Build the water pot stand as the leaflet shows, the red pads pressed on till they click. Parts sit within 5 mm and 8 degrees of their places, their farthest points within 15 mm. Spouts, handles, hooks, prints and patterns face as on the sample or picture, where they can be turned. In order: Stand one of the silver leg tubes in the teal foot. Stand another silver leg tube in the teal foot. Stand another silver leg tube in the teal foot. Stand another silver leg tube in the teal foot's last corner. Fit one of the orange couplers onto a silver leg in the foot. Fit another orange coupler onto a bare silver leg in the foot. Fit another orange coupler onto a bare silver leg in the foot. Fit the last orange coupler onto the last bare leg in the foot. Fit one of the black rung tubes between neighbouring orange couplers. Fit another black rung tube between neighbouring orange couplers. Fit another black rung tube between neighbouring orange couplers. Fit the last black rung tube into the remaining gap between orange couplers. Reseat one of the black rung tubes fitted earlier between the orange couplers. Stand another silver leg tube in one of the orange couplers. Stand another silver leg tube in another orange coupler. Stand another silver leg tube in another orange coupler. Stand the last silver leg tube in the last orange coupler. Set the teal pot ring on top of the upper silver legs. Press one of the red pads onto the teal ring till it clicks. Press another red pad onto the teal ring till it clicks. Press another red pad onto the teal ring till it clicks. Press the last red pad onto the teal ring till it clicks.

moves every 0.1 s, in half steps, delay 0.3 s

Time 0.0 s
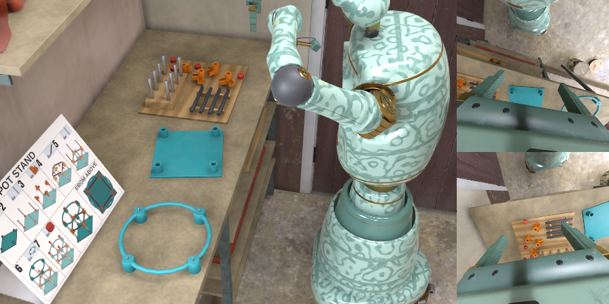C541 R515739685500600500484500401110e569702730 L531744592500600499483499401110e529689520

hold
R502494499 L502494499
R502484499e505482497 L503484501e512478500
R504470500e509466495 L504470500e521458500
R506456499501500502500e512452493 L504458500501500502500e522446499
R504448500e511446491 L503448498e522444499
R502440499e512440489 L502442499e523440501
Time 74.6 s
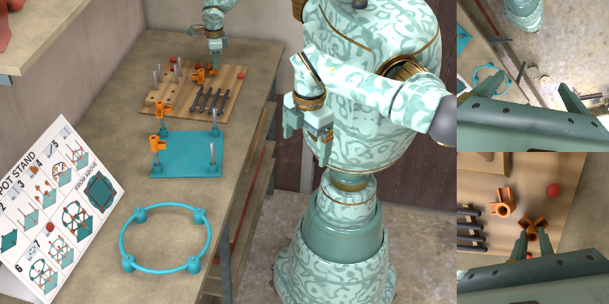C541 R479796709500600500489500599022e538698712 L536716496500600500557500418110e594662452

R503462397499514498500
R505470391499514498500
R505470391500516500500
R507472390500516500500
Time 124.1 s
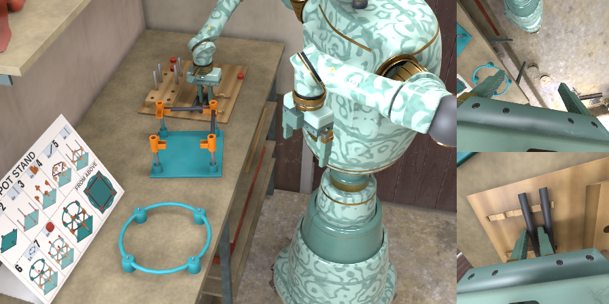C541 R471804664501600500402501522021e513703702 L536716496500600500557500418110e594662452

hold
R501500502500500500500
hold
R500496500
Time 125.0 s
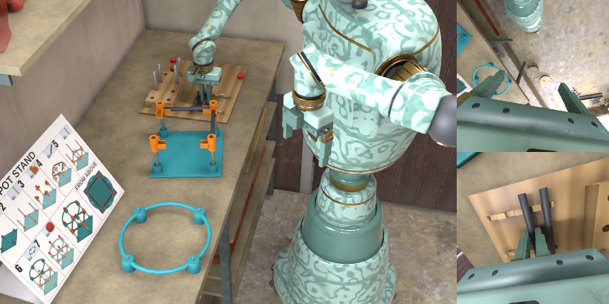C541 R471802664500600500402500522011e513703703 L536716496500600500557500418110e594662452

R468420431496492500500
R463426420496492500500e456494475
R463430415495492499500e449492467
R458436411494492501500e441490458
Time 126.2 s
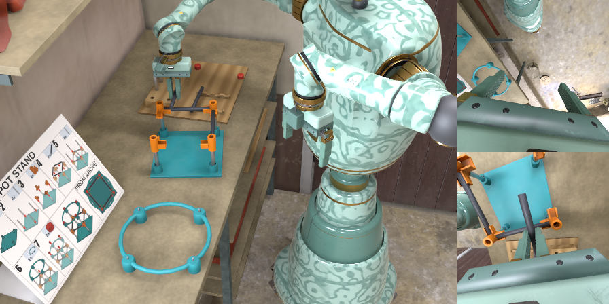C541 R448767617500599489400501506011e491698684 L536716496500600500557499418110e594662452

R479506459
R491504480498498501500
R497502490
hold
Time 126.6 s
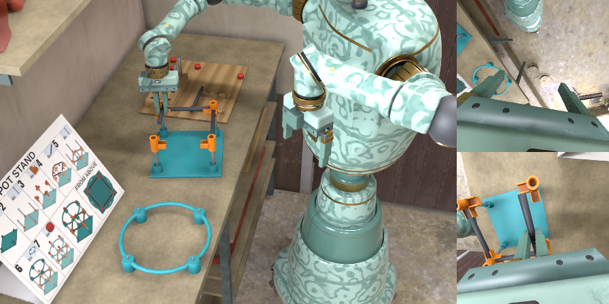C541 R441768600501599486400501502011e481700668 L536716496500600500557499418110e594662452

hold
hold
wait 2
R501498502
hold
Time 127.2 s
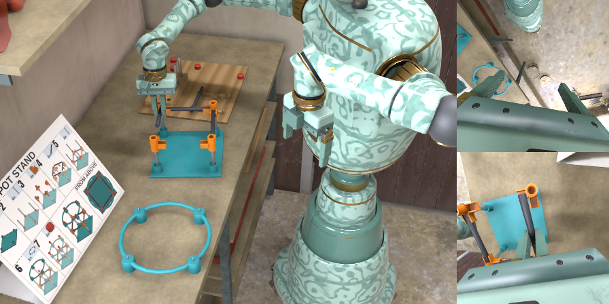C541 R440768598501599486400501501011e480700665 L536716496500600500557500418110e594662452

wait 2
R493504504
R485510506499502503500
R483516507
R486520508
R491522505
R498522504
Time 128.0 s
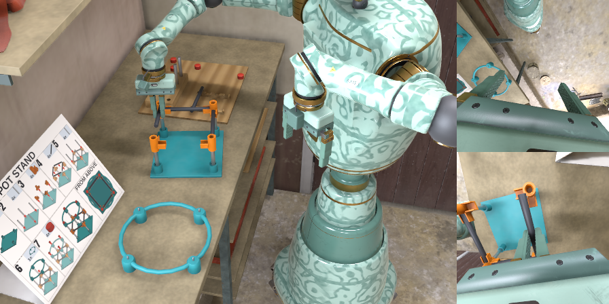C541 R439769599500599486400500501011e480701665 L536716496500600500557500418110e594662452

R499520503504500500500
R499520503510500501500
R501518502514500501500
R502518503518500499500
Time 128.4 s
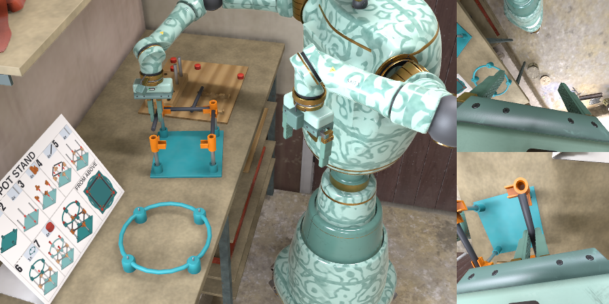C541 R437774600500599486400500502011e480703664 L536716496500600500557500418110e594662452

R501520506516500500500
R499524507512500500500
R499526507
R500528509502500499512
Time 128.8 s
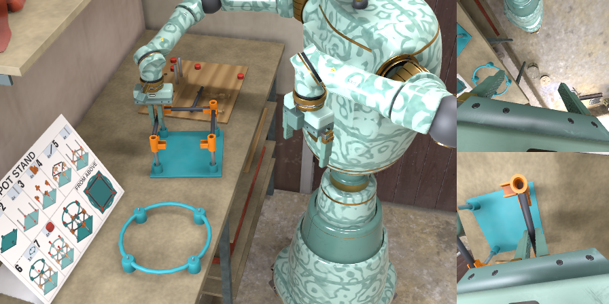C541 R437777600499600494400500502011e478703660 L537716496500600500557500418110e594662452

R500524509
hold
hold
R503494498
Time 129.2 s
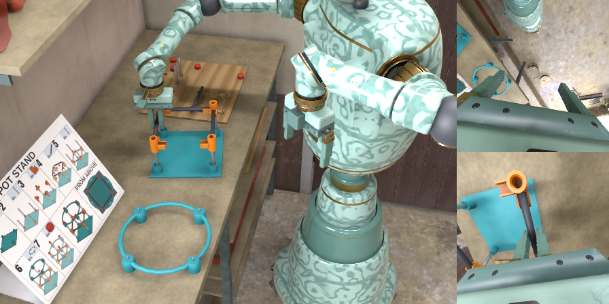C541 R437781600499600499400499501023e478705657 L537716496500600500557500418110e594662452

R503482501
R501468502
R500462500
R501464497
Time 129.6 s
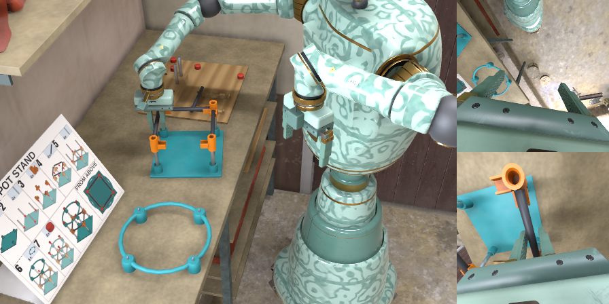C541 R437782600499600499400499501023e478705657 L536716496500600500557500418110e594662452

R502478499
hold
hold
R501500502502500499477
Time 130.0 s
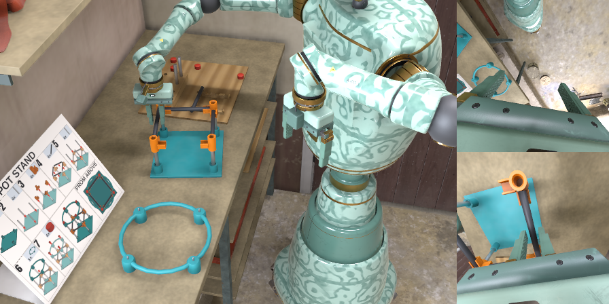C541 R437775600499600499400499501023e478702658 L536716496500600500557500418110e594662452

hold
hold
hold
R500500500
